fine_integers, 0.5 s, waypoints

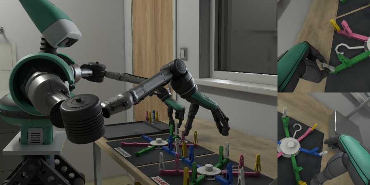R 524 -285 186, 0 0 -100, 100 0 0, 96, tips 15 -12 123, 21 106 124, 4 106 125, -13 107 122, -28 104 102. L 586 298 72, 3 -2 -100, -75 66 -4, 4, tips 15 -34 124, 16 -60 126, 7 -45 63, -10 -43 56, -22 -42 51. Base. Camera 187 -1243 441, 14 98 -13, 99 -14 -2
52435,-28480,18644,-22187,-22209,25,9600,1494,-1204,12306,2111,10565,12424,395,10633,12532,-1255,10669,12163,-2815,10436,10223,58634,29834,7217,-12802,28460,-562,407,1474,-3358,12386,1570,-5980,12579,673,-4549,6288,-999,-4316,5571,-2177,-4202,5055,0,0,0

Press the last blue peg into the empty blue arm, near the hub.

52397,-28492,18674,-22203,-22220,-17,9600,1492,-1200,12307,2112,10562,12425,393,10631,12533,-1256,10666,12164,-2816,10434,10224,58175,33165,11851,-14015,28050,-131,1324,1502,-2719,12384,1455,-6690,12476,578,-4368,7192,-984,-4057,6546,-2074,-3954,5859,37,34,-3
